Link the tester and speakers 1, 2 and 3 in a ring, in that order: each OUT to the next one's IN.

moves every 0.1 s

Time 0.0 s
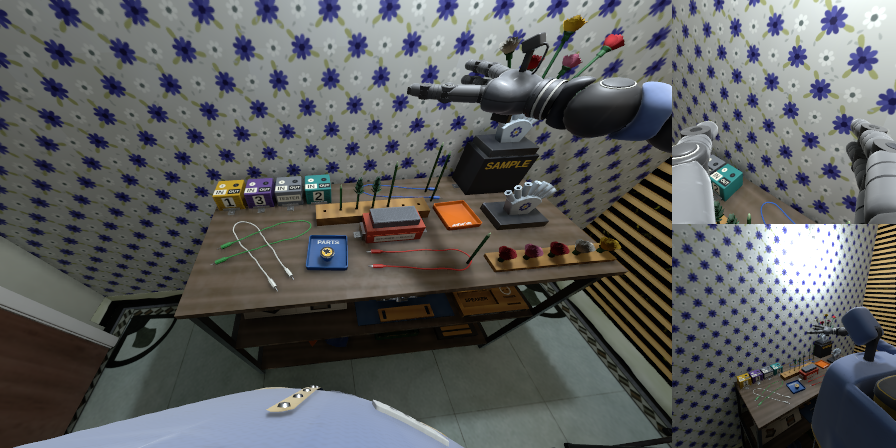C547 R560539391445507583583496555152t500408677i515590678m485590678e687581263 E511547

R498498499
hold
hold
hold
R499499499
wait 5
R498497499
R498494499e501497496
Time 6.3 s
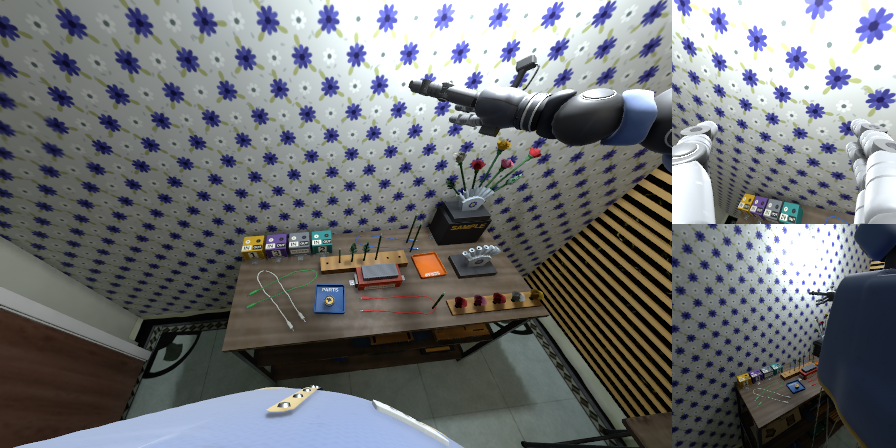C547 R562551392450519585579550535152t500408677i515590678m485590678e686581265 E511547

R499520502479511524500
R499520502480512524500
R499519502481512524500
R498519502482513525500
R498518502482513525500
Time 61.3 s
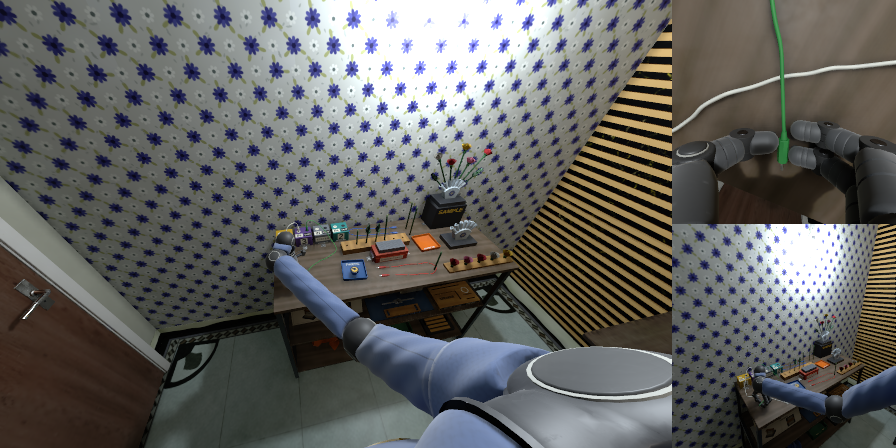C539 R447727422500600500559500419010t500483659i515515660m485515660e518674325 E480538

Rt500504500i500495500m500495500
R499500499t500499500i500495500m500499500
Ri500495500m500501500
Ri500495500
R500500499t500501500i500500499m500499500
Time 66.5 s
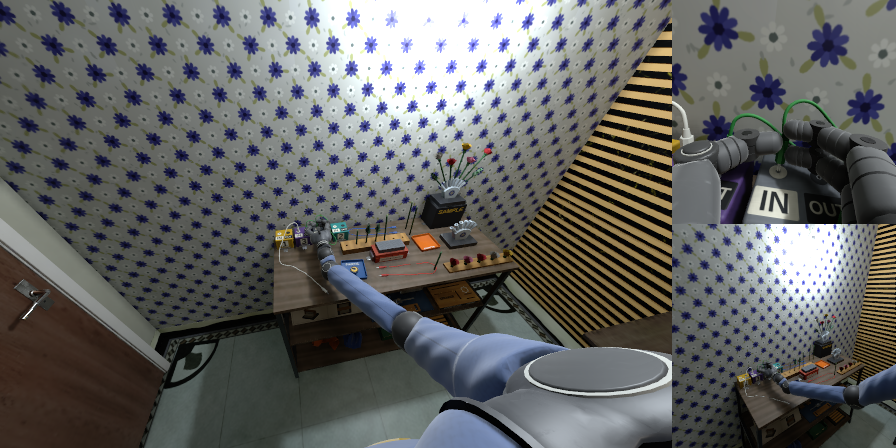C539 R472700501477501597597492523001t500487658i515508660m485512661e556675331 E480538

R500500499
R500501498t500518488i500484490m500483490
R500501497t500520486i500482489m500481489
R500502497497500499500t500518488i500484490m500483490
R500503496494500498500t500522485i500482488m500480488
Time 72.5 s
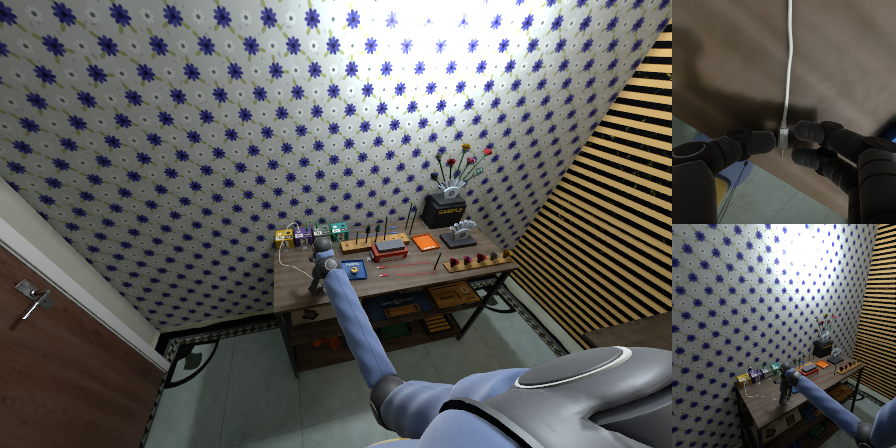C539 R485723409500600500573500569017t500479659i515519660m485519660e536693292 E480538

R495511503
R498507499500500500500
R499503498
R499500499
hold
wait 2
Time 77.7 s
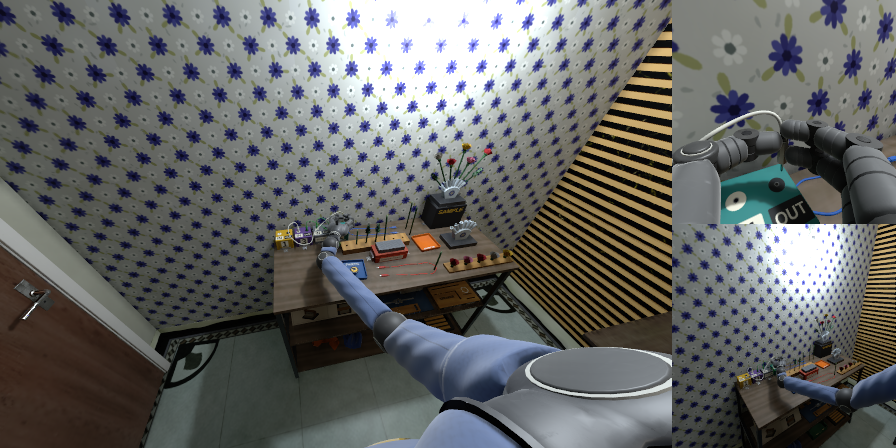C539 R511694508528507596596500472000t500487659i515505661m485512661e542675330 E480538

hold
hold
R499500498
R498502498
R497503498
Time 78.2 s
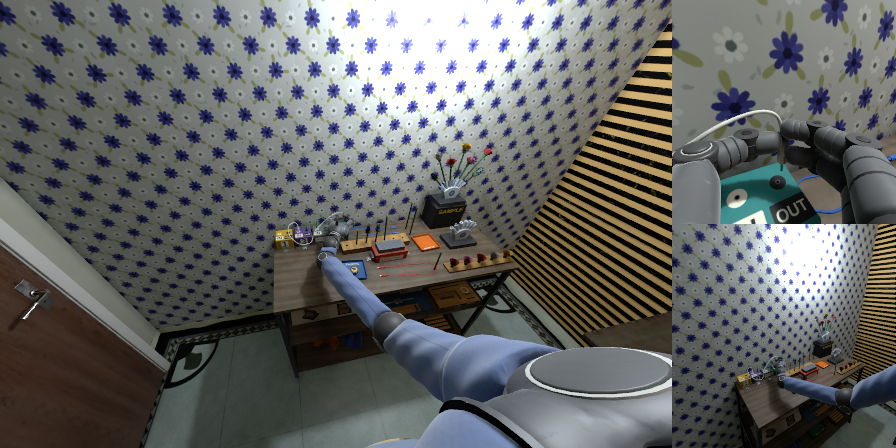C539 R511695508528507596596500472000t500486659i515505661m485512661e541675330 E480538

R497503498
R497503497
R498503497
R499502498
R500501499
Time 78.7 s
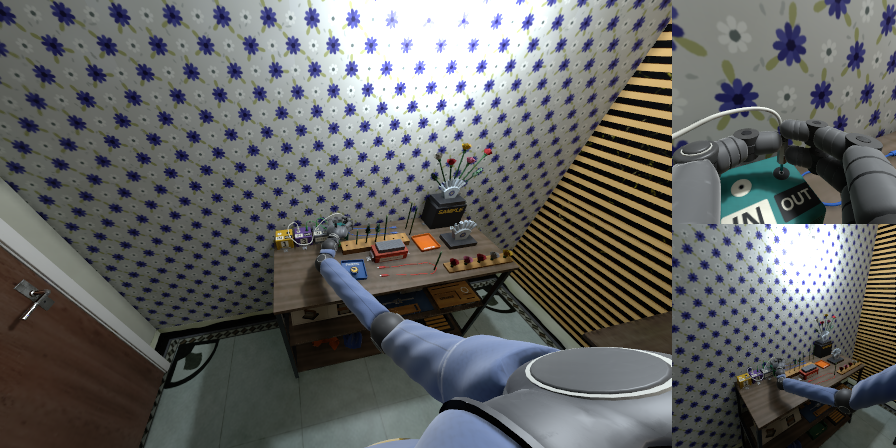C539 R510698507528507596596500472000t500486659i515505661m485512661e540675330 E480538

R500501499
R500501499
R500500500
R500500500
R500500500
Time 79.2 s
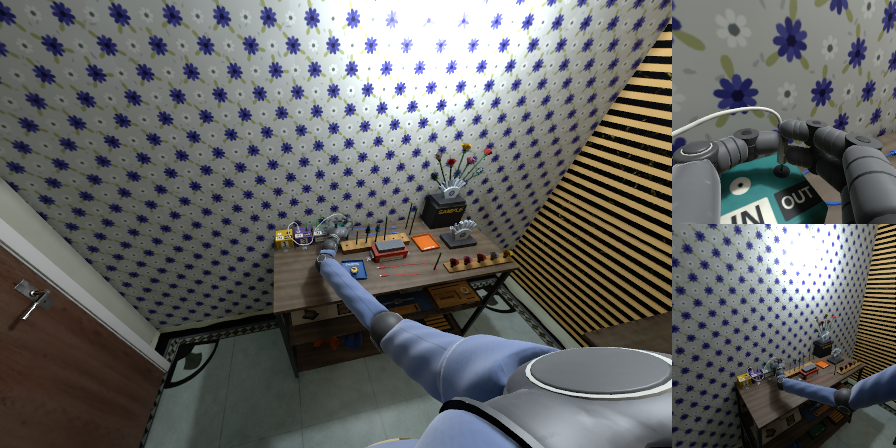C539 R510699508528507596596500472000t500486659i515505661m485512661e539674331 E480538

R500500499
hold
R499499498
R499500497
R499501496t500519487i500485490
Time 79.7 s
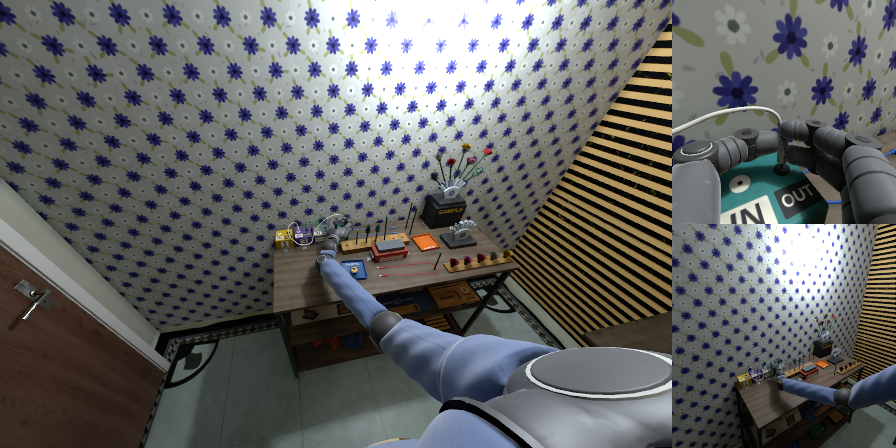C539 R510700508528507596596500472000t500486660i515505661m485512661e539674331 E480538

R499503496t500521485i500483489m500483489
R499505496t500523483i500481487m500481487
R499506496t500524482i500480487m500479487
R499507496
R499507496
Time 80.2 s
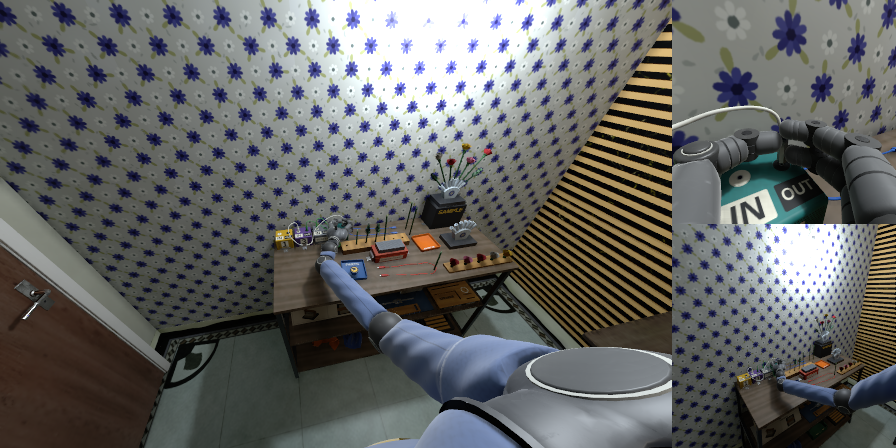C539 R510702508528507596596500472000t500486660i515504660m485512662e538674331 E480538

R499509497t500525482m500479486
R499510497
R499512497
R499512497
R499512498
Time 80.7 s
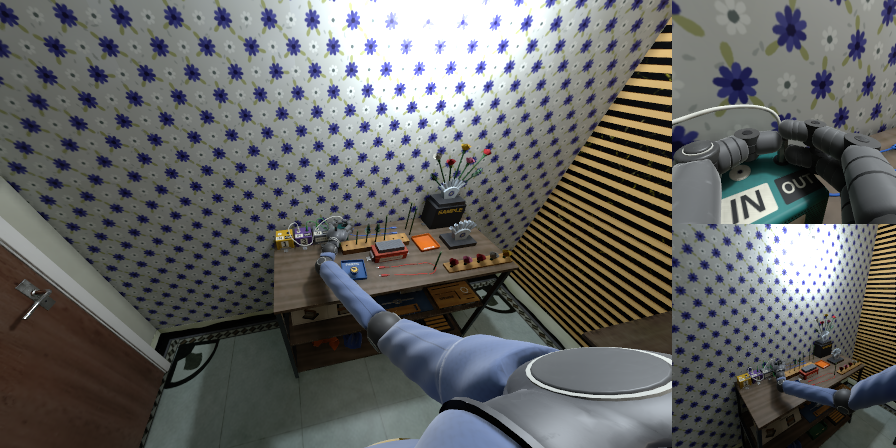C539 R510703508528506596596500472000t500486660i515504660m485512662e537674332 E480538

R499514498
hold
R500499499499500500500
hold
hold
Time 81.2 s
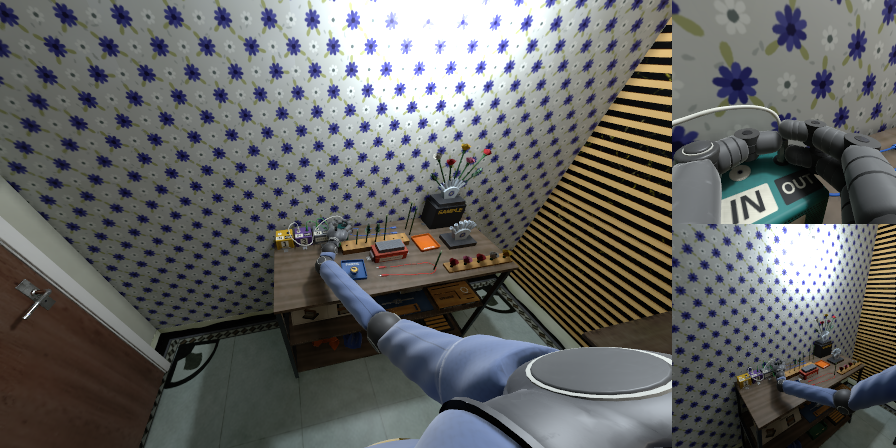C539 R510703508528507596596500472000t500486660i515504660m485512662e537674331 E480538

hold
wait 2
R499499497t500523482i500483488m500480487
R499498497t500513490i500495494m500490492
Rt500499497i500509499m500502497
R499498497t500493499i500515500m500507498
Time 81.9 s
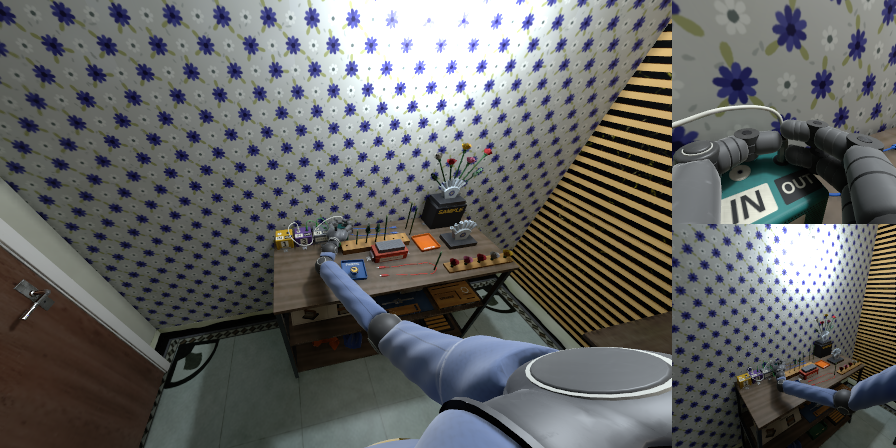C539 R510703507528507596596500472001t500486660i515507660m485513661e537675329 E480538

R498497493t500492500i500514500m500508499
R497496489500501500500t500494500i500509501
R494495481i500503500m500502500
R490493473499502502500t500500499
R488491462497503506500m500499500e497514476
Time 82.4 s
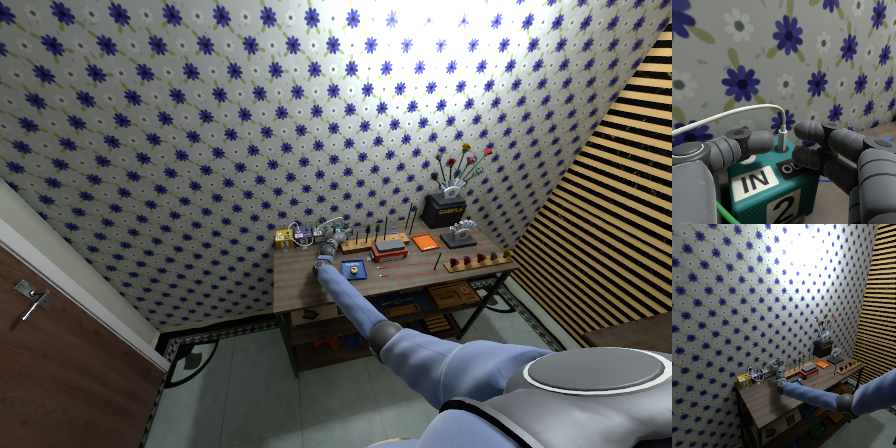C539 R508702501529508595596501471018t500479659i515520660m485520660e538679323 E480538

R486488455496505511500e494515471
R488488450493506519500e488517466
R492488450491507526500e482516463
R504490454489507529500e486514464
R516493459488506529500e492513466
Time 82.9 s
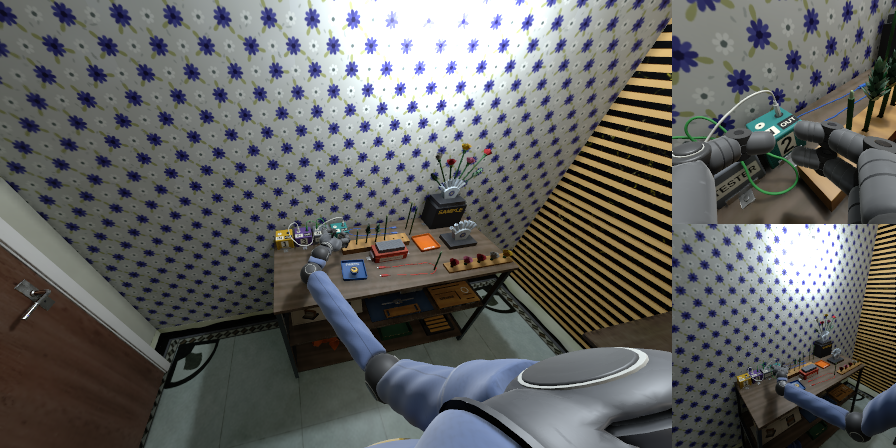C539 R504697474530534589586531459018t500479658i515520660m485519660e534689303 E480538

R532497463487505529500e501512467
R544500465487504528500e507511468
R550503467486504525500e506509473
R551505468485504523500e499506480
R550505467484507521500e496503489
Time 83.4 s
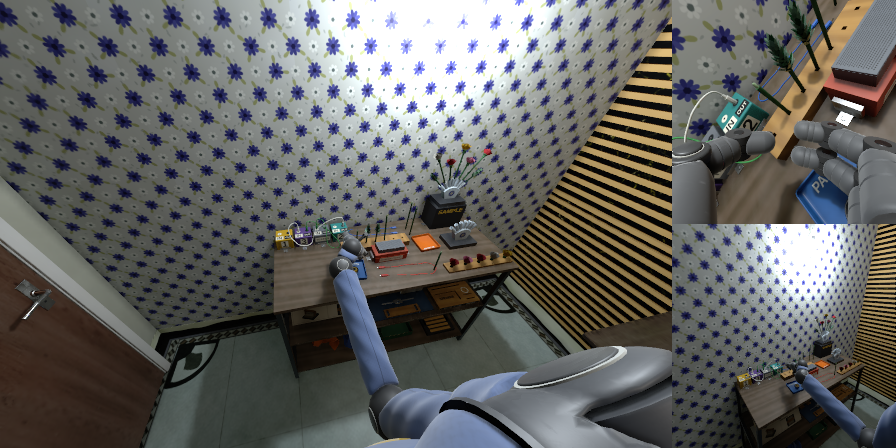C539 R525699455511566575559556442018t500479658i515520660m485519660e534695287 E480538

R548507465483509518500e501500500
R540507466483511516500e525500511
R535508467483514514500e557499519
R529508472484513510500e577496523
R521508478485511507500e578491522
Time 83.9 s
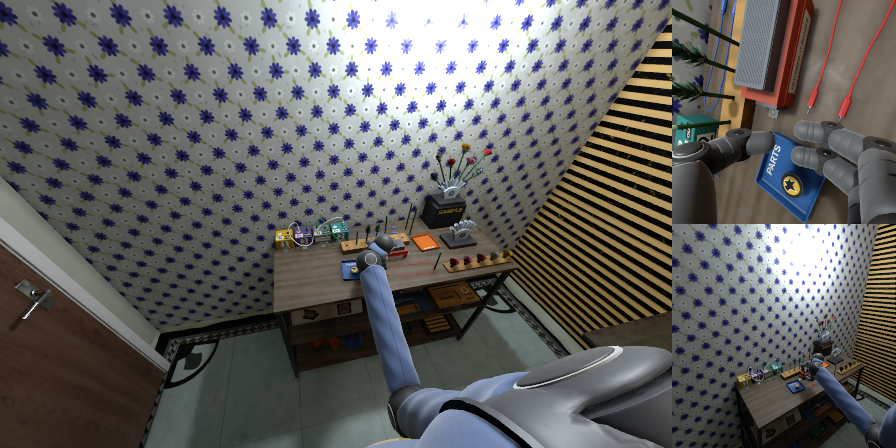C539 R546704438502585553531550419018t500479658i515520660m485519660e553695289 E480538

R516508481485510505500e565489519
R514507483485509505500e545490515
R512509485484509504500e530490518
R509513489482508503500e523487525
R507512495483506502500
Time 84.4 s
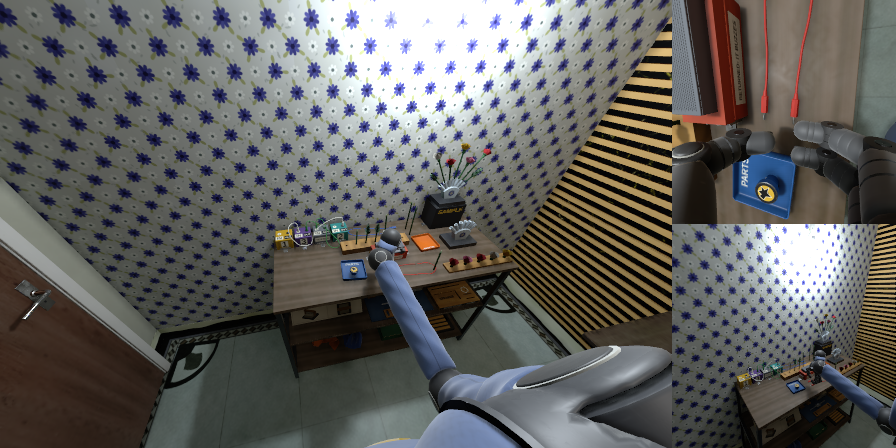C539 R553711427501597525510524403018t500479658i515520660m485519660e578689298 E480538

R504510500486503501500
R502505501491501501500
R501500500
hold
hold
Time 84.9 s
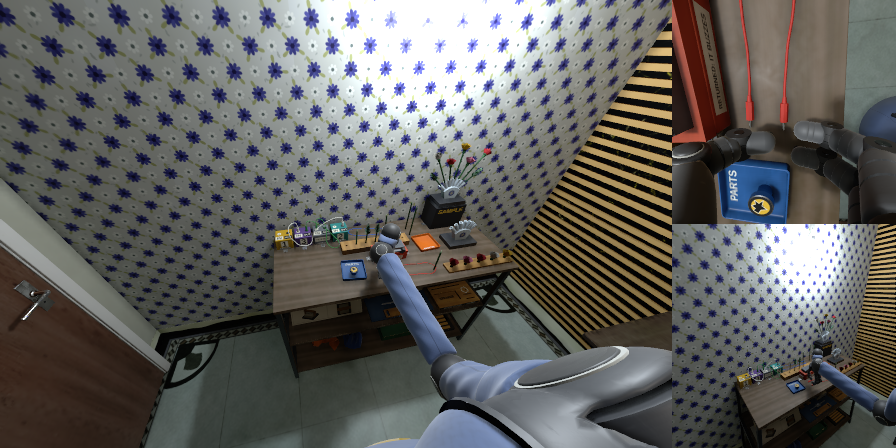C539 R554714426500599511507511401018t500479658i515520660m485519660e580686304 E480538

R501500499
R507508501499499500500
R513517503498499500500
R515520504498499500500
R513519503498499500500
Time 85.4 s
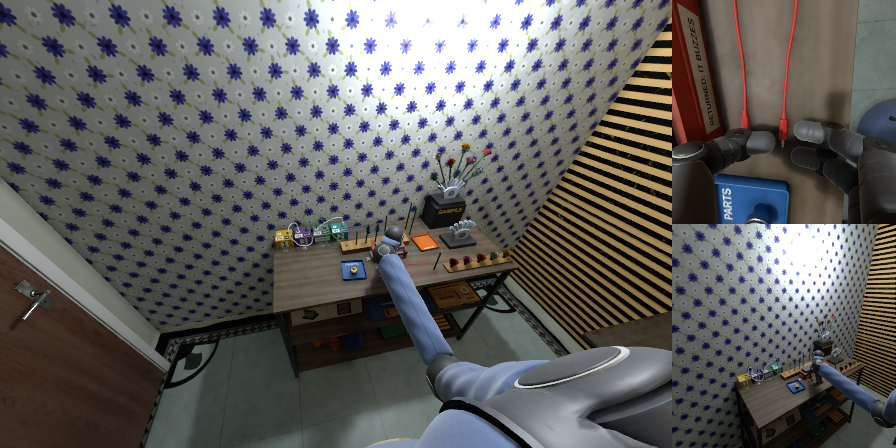C539 R558720428500600508508508401018t500479658i515520660m485519660e576687304 E480538

R508515501
R504510500
R501505499
hold
hold
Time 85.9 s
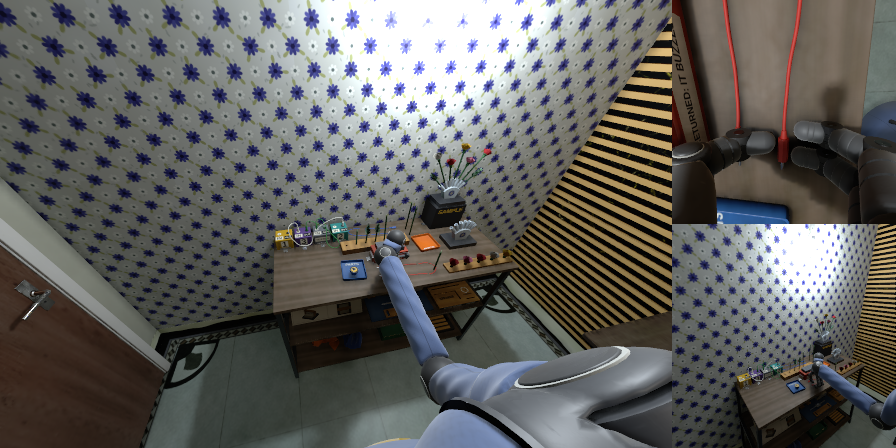C539 R562727429500600507509507401018t500479658i515520660m485519660e573688303 E480538

hold
hold
hold
R500497499
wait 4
R499499499
hold
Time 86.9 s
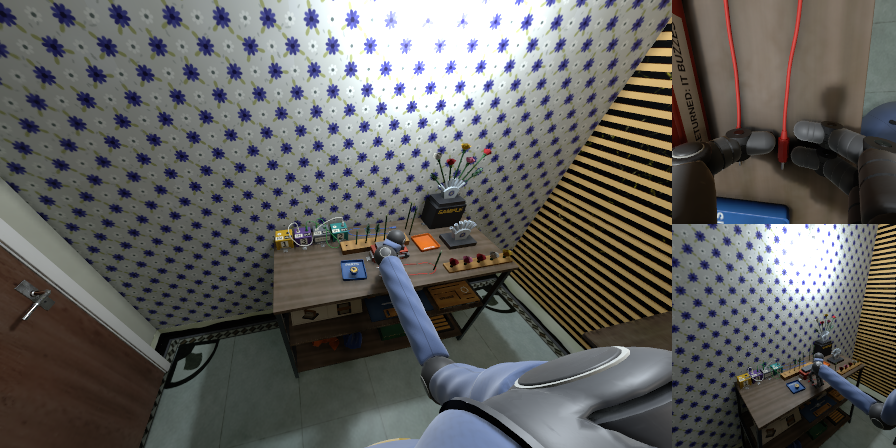C539 R562726429500600507509507401018t500479658i515520660m485519660e573688303 E480538

R500500499
Rt500505500i500495500m500495500
hold
R499499498i500495500m500495500
Rt500503500i500495500m500495500
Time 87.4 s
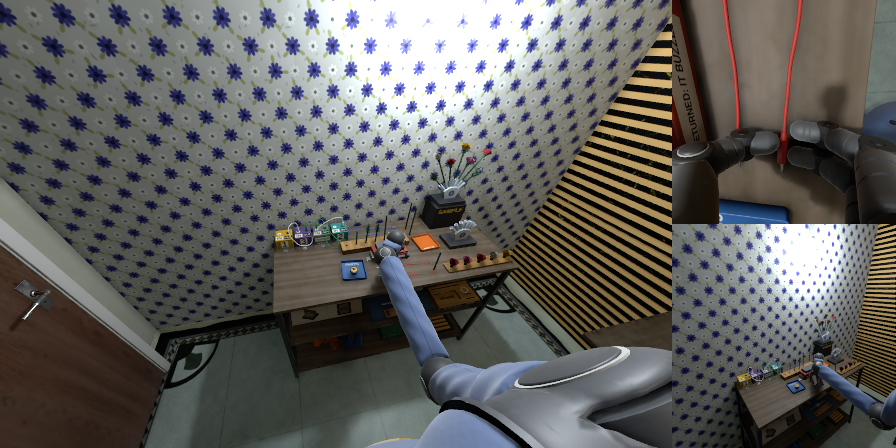C539 R562727429500600507509507401009t500484658i515515660m485515660e573688303 E480538

Rt500500501i500495500m500495500
R500499499t500498500i500495500m500501500
R500500499i500495500
R499500499i500495500
Ri500495500
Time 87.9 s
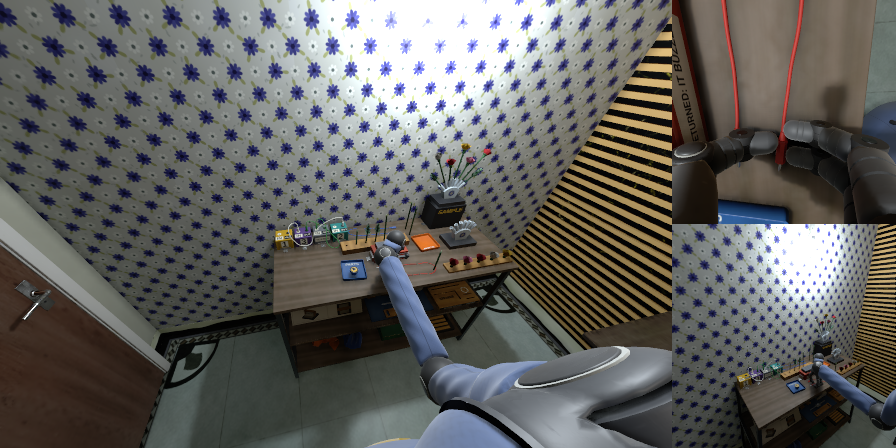C539 R562727429500600507509507401006t500482658i515509660m485513659e573688303 E480538

Ri500495500
R500500499t500503499i500499499m500499500
Rt500505499i500499499m500498500
hold
hold
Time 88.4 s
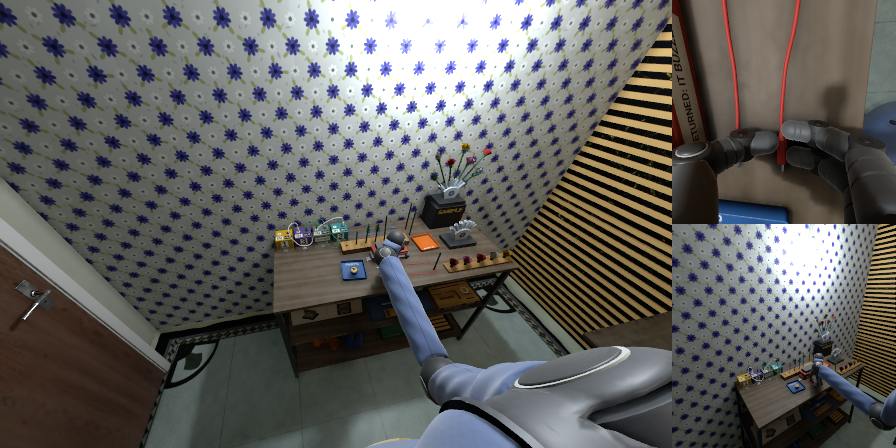C539 R562727429500600507509507401005t500483659i515507660m485514659e573688303 E480538

R506498497
R513497495i500498499m500497499
R520494493
R524492492
R530489491501498499500t500504498
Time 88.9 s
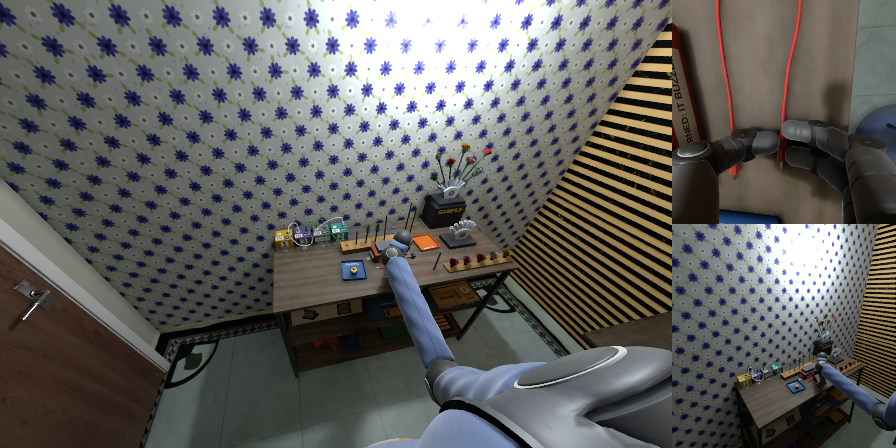C539 R570725426499600507509507401003t500484658i515507660m485512659e576688301 E480538

R533487489503497498500i500497498
R537481487505496497500t500504498i500496498m500497499
R540478484506495497500
R540472483508493496500t500505498i500495498m500496499
R538468481510492495500t500506497i500495497m500496498
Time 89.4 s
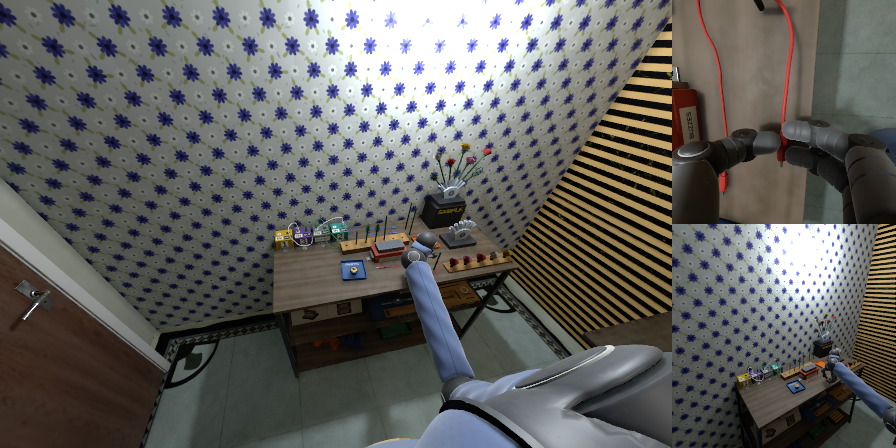C539 R591715420503598518518517403003t500485659i515507660m485512660e585690290 E480538

R535463480511491494500i500494497m500495498
R533460481512490493500t500507496
R532458483512489493500i500493496m500494497
R533458487512489493500t500508496
R534459494513490493500
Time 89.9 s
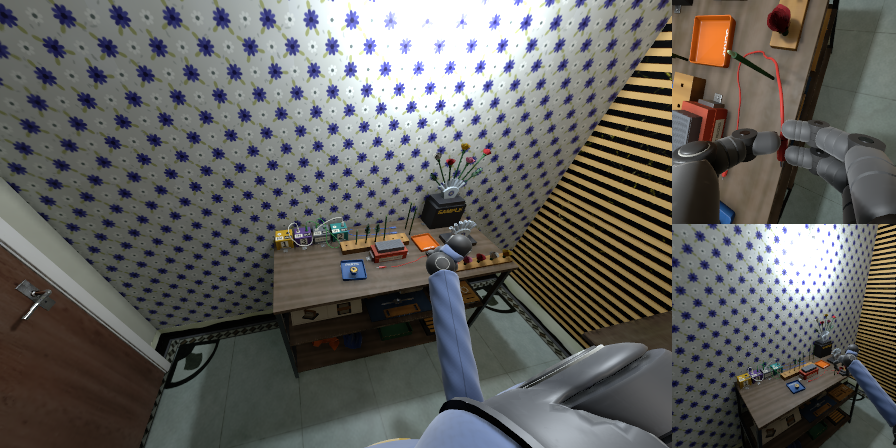C539 R608696412508592538537533413002t500485659i515507661m485512660e580694278 E480538

R535461502512490493500
R536464512511491493500
R536466521510492494500
R532470527509493494500
R528472530509494494500
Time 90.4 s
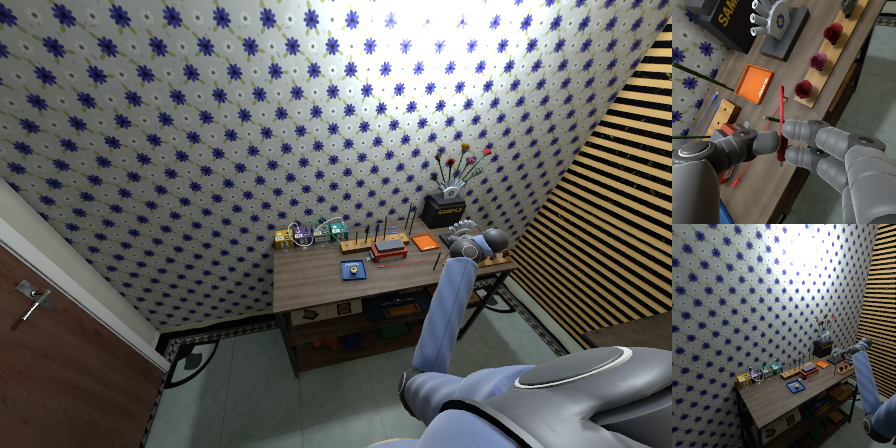C539 R630675419508580559557545431002t500485659i515507661m485512660e554691301 E480538

R525473533508494495500
R522474536507495496500
R519475540507495495500
R515474543508494495500
R507472544508494495500
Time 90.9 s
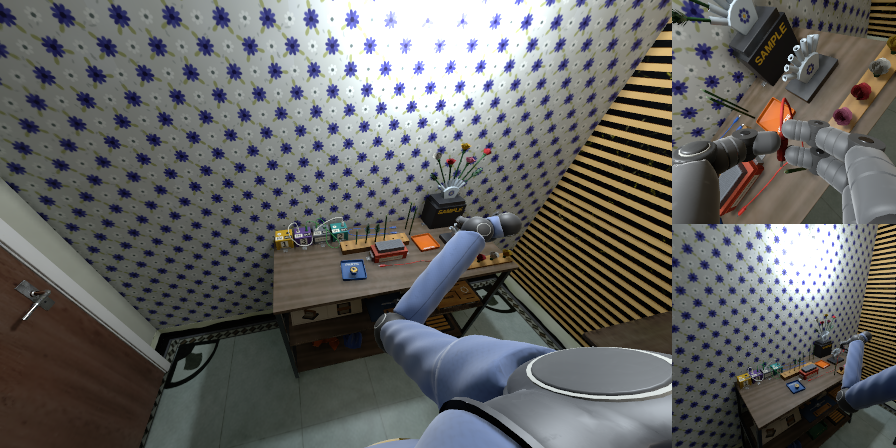C539 R642663439506570571568549446002t500485659i515507661m485512660e540673334 E480538

R497468543509493495500
R485464537509492494500
R473460528507492493500
R464460517505493492500
R461460506505493492500
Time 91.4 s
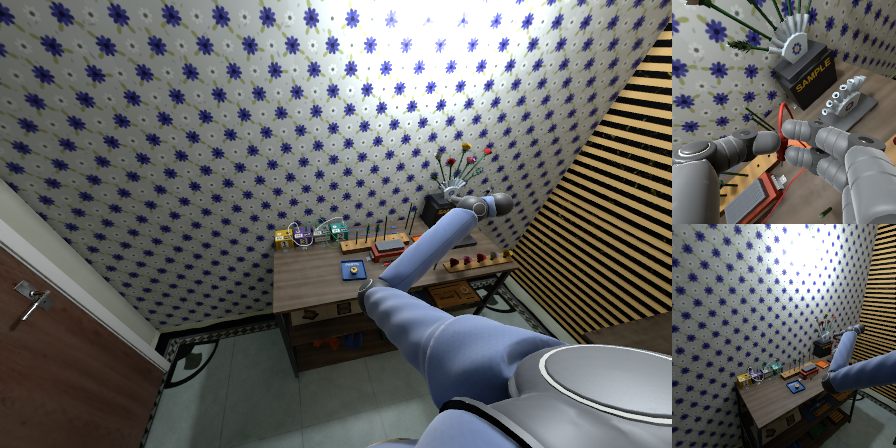C539 R633644456502560580580547462002t500485659i515507661m485512660e529658348 E480538

R458461499505492493500
R457463495504492493500
R458464492504492493500
R458465489504492494500
R458465487504492494500
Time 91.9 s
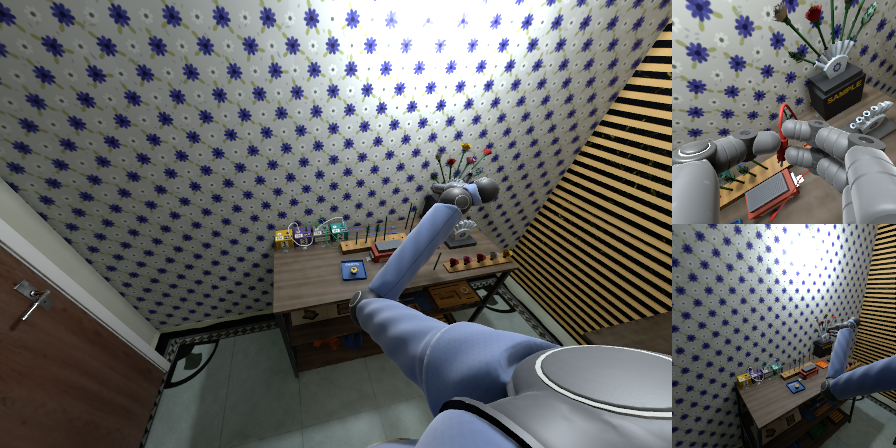C539 R610625454499555584590537477002t500485659i515507661m485512660e523663342 E480538

R459464486504492494500
R459464485504492494500
R460463484504492494500
R461464483504492493500
R462462482504492493500
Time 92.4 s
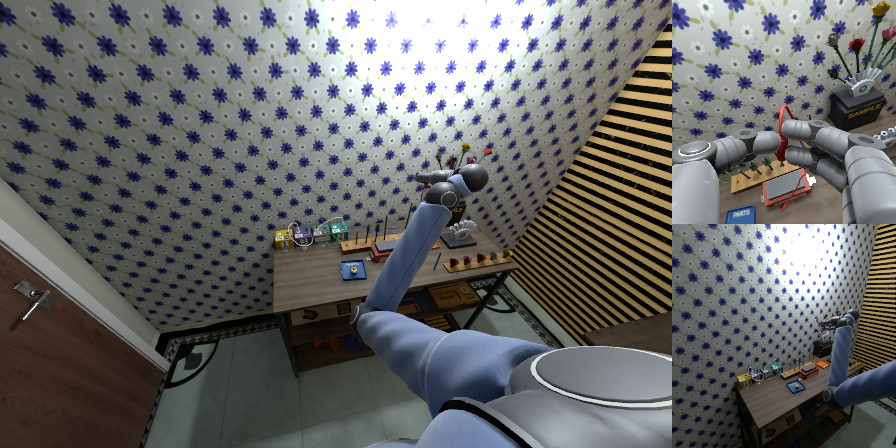C539 R588606447494549587597525492002t500485659i515507661m485512660e524669335 E480538

R466461484504491493500
R475460487505491493500
R480460490505491494500
R481460492504491493500
R481460492503492494500
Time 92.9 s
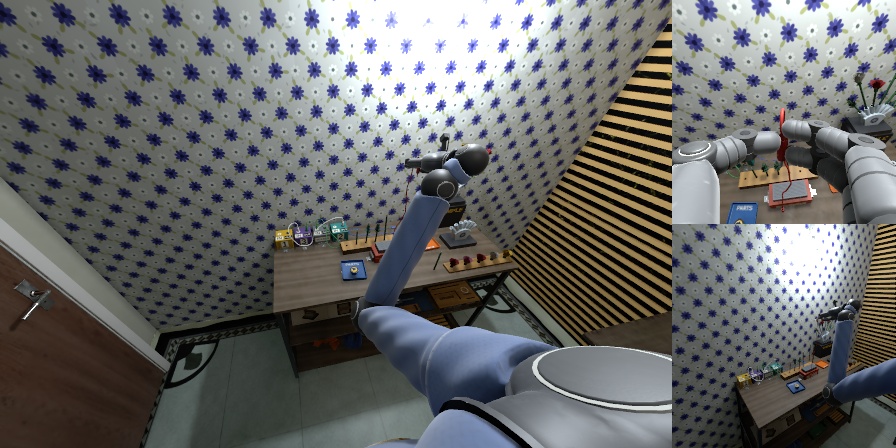C539 R574586441488544589599511508002t500485659i515507661m485512660e525665340 E480538

R481463493502494497500
R477467493501495499500
R471472493500496499500
R465478492501496499500
R459484491501495499500
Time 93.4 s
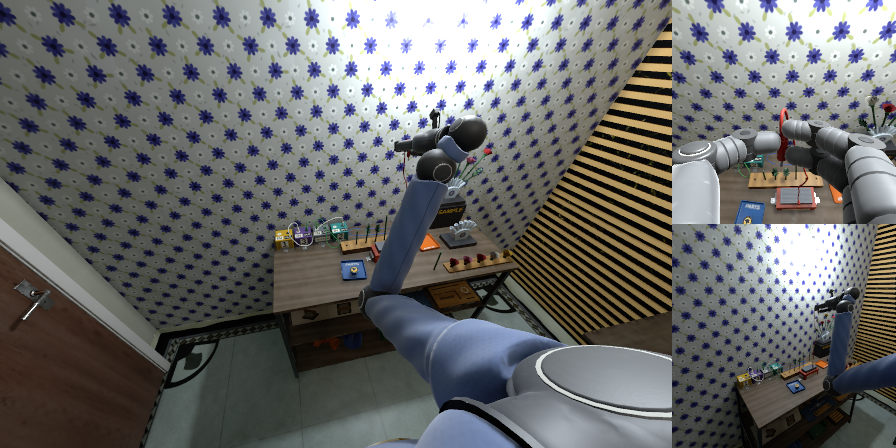C539 R560571438482544588598506517002t500485659i515507661m485512660e530660347 E480538

R454491491501495499500
R453497491501495499500
R452502492501495499500
R451505494500495499500
R450508496500496499500
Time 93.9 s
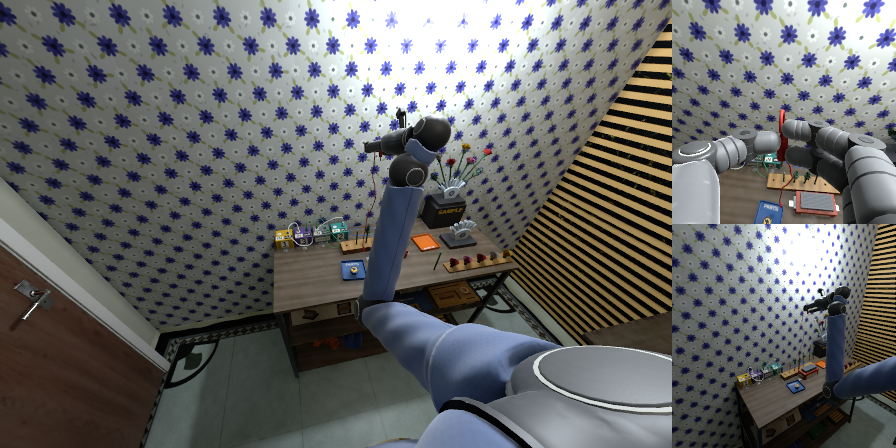C539 R534570434476544587597503525002t500485659i515507661m485512660e527664342 E480538

R448510497501496499500
R449512498501495499500
R450512498501495499500
R452512498501496499500
R455510498501497499500
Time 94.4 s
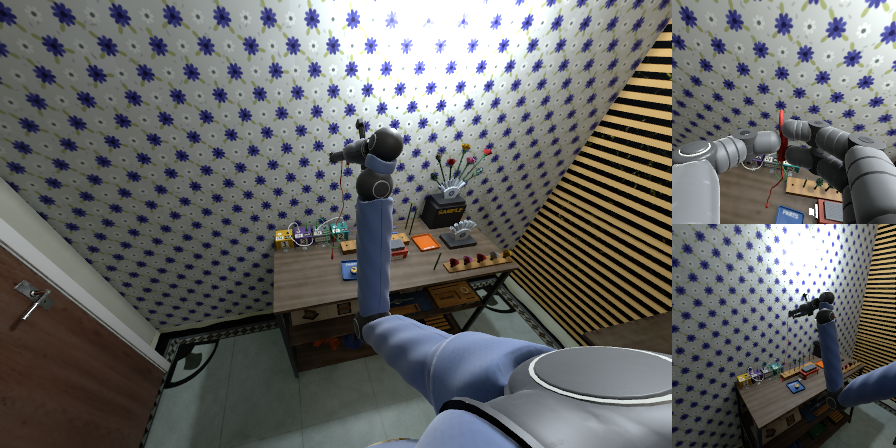C539 R507577434472544585595500531002t500485659i515507661m485512660e528670334 E480538

R460507498500497500500
R467502499
R472499499
R474498498e502498503
R476497498e501498503
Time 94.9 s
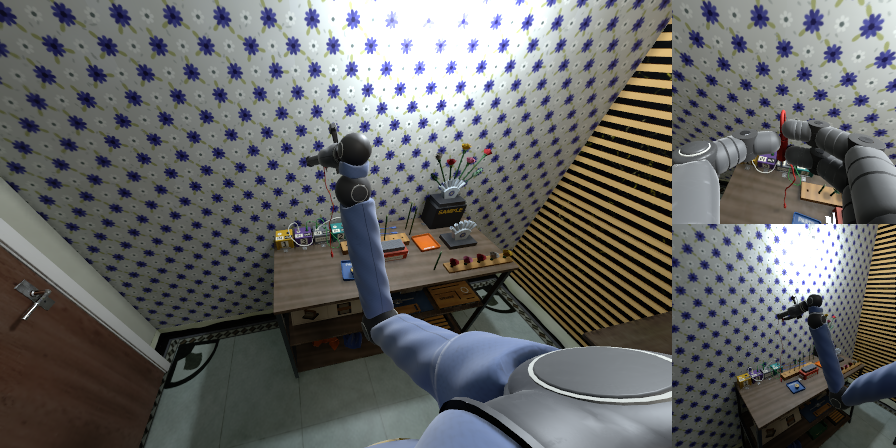C539 R491580435471544585594500533002t500485659i515507661m485512660e534670336 E480538

R478498498e500498503
R482498498e498498502
R487498498e496499501
R492498498e494501499
R496498498e493502497
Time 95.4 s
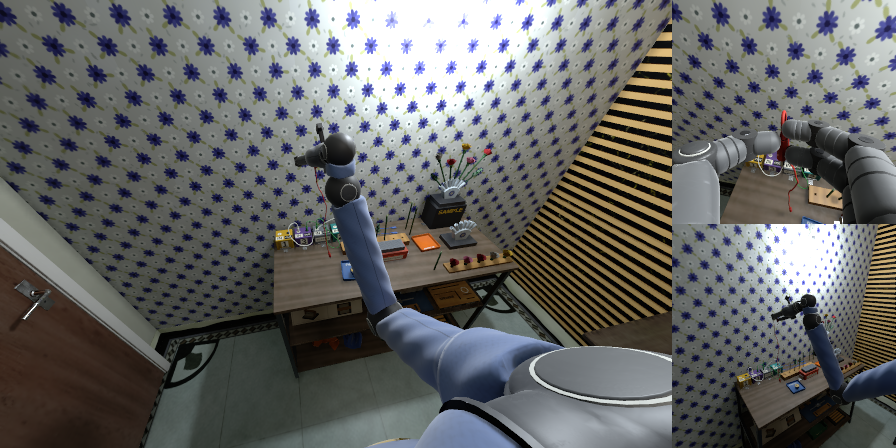C539 R481579435470544585594500533002t500485659i515507661m485512660e537668339 E480538

R498498498e493502496
Re494502497
hold
hold
hold
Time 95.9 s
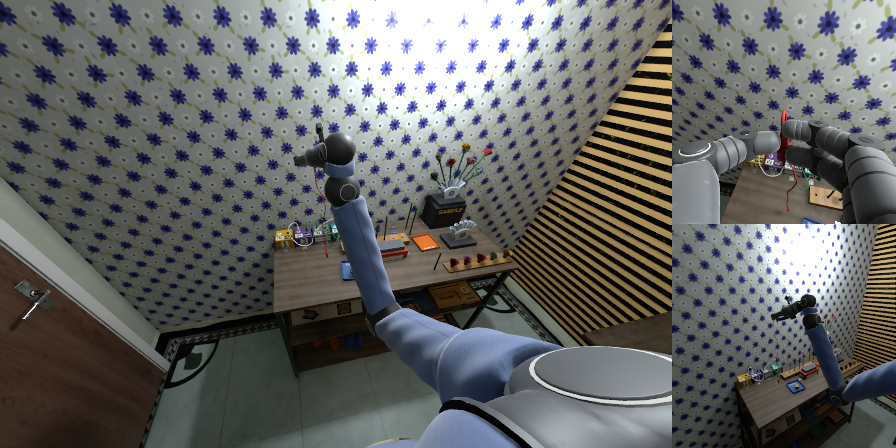C539 R481579435470544585594500533002t500485659i515507661m485512660e536668338 E480538

hold
hold
R498498497
hold
R499498498
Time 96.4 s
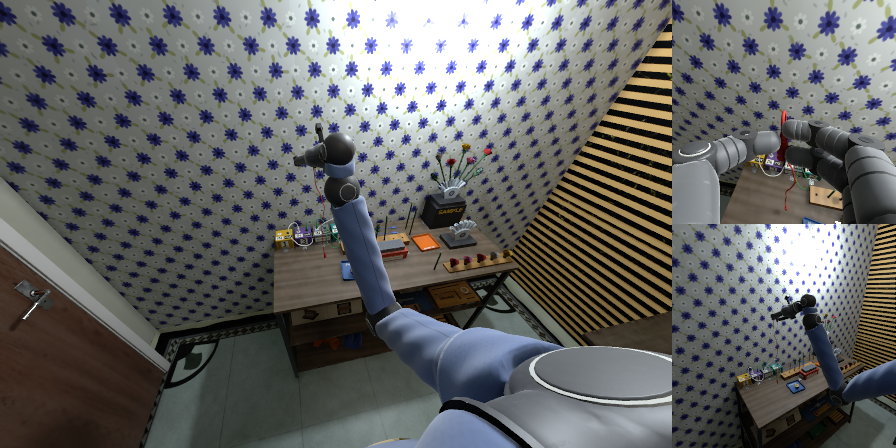C539 R481579435470544585594500533002t500485659i515507661m485512660e537668339 E480538

hold
hold
hold
R499504498
R499510498t500513492i500488493m500489494
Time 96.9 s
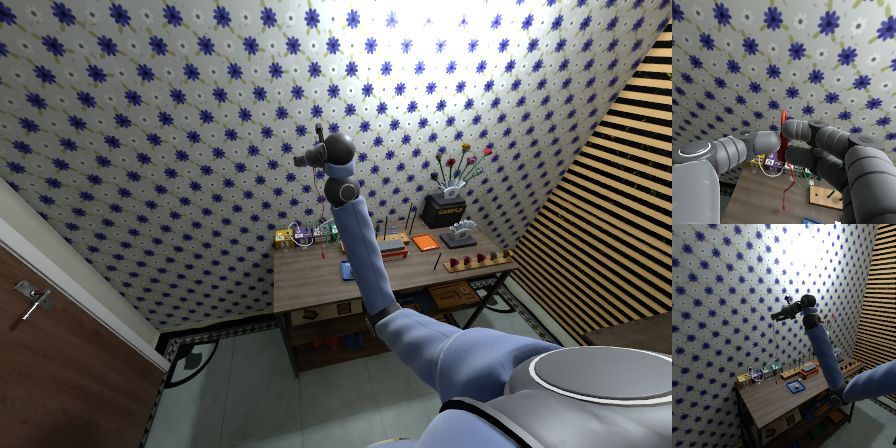C539 R481580435470544585594500533002t500485659i515507661m485512660e537669338 E480538

R499520498t500520486i500482488m500483490
R500529499t500523484i500480487m500481489
R500540501501501500500
R500549503t500524483m500480488
R502555507i500480487
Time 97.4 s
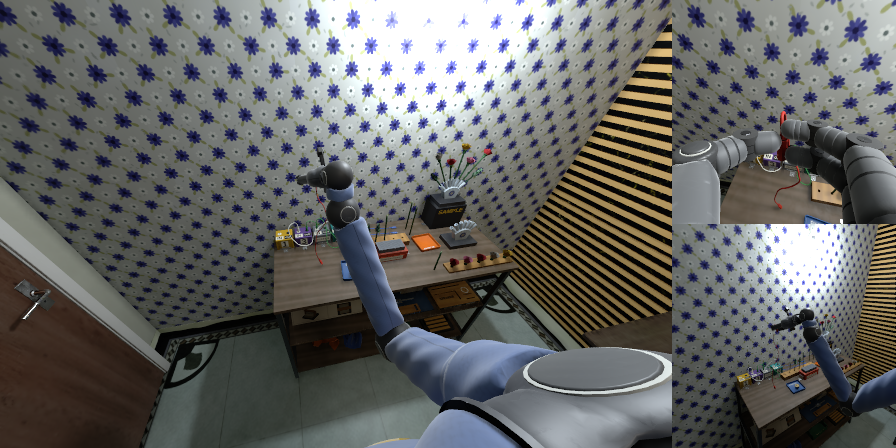C539 R481599436471543585594500533001t500485659i515506661m485512660e544679324 E480538

R503557510500501500500i500480486m500479488
R502556515501502500500e496520458
R505553522501502499500e495515465
R508549529501502500500e490510473
R509546534502503500500e491506483
